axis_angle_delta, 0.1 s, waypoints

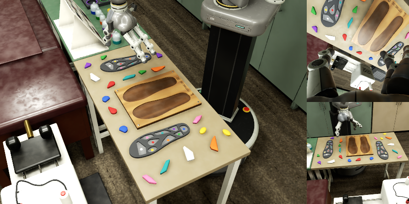R 501 -266 243, 0 1 -100, 5 100 1, 139, tips 0 -83 176, 30 124 157, 0 79 179, -30 124 157. Base. Camera 1303 375 986, -59 -37 -72, -52 85 -1

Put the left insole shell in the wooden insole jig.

position: -1.4 -1.3 -1.5; rotation: 0.07 -0.10 -0.99 4.0; gripper: 12.4; thumb: 0.0 0.8 -0.1; index: 0.0 0.0 0.0; middle: 0.0 -1.1 -0.1; ring: 0.0 0.0 0.0
base: 0.1 0.0 0.0
